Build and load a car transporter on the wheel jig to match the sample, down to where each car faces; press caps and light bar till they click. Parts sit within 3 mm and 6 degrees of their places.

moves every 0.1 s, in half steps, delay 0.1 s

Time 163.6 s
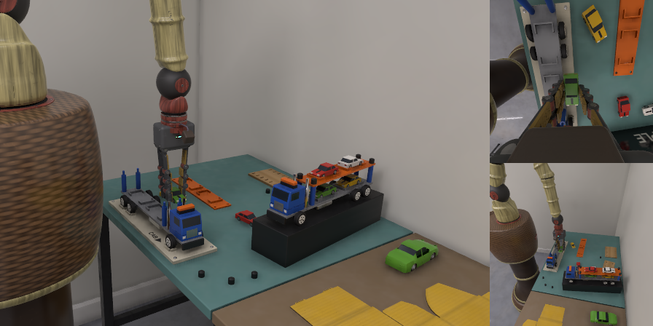C520 R459624537500600501581500558030e442452522

R471510469
R485516484
R494512492
hold
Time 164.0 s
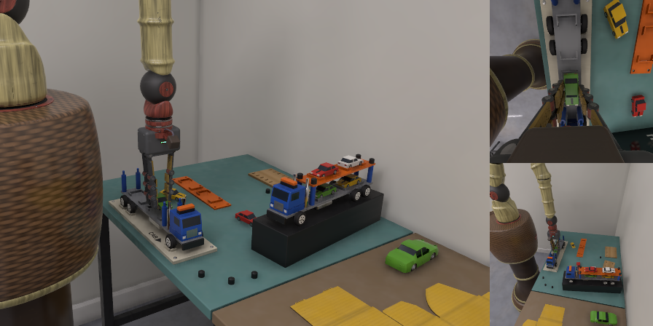C520 R452626530500600500580500560030e442453522

hold
hold
hold
hold
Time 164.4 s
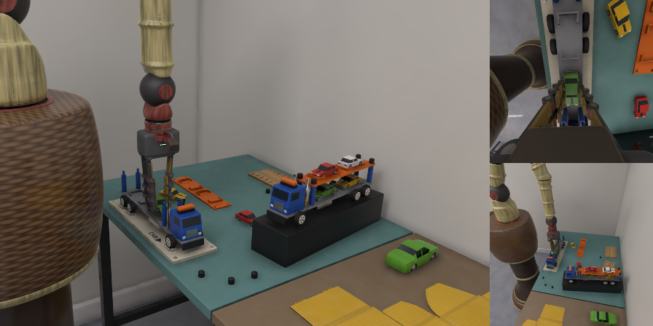C520 R452627530500600500580501560030e443454522

hold
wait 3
R500498496
R500502496
R500506498
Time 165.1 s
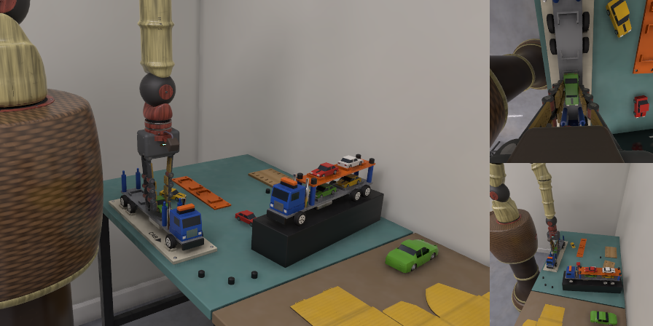C520 R452627530500600500580501560030e443454522

R500508498
R498510498
R498510498
R498508498
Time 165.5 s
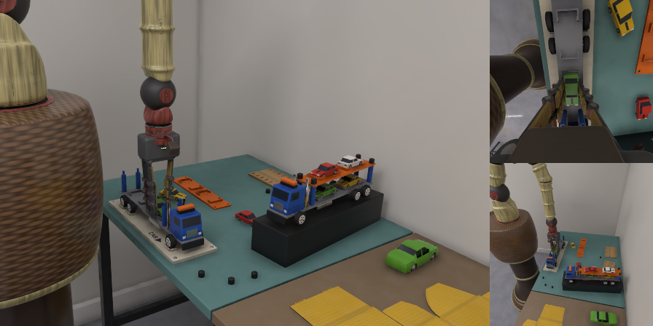C520 R452629530500600500580501560030e444456522

R500498498
hold
hold
R498496498
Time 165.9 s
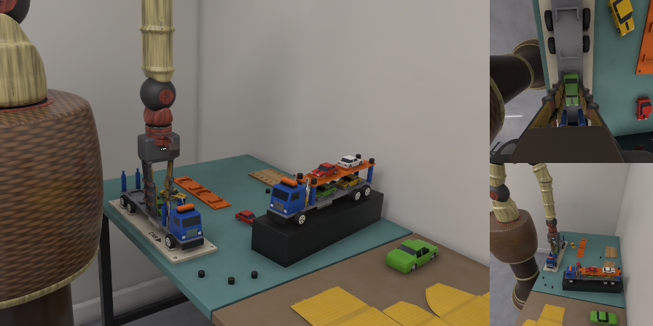C520 R452629530500600500580500560030e444456523

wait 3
R500498498
R500500498
hold
R498500498
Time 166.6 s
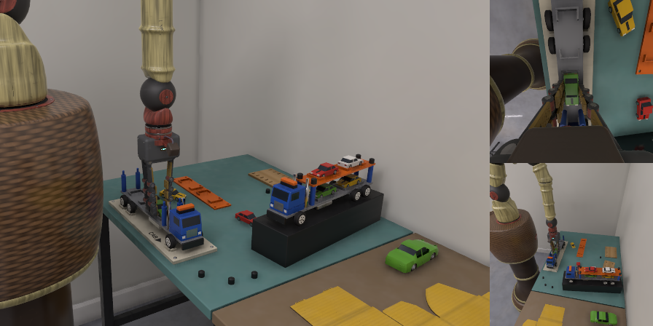C520 R452629530500600500580501560030e444456523

R498502498
hold
hold
hold
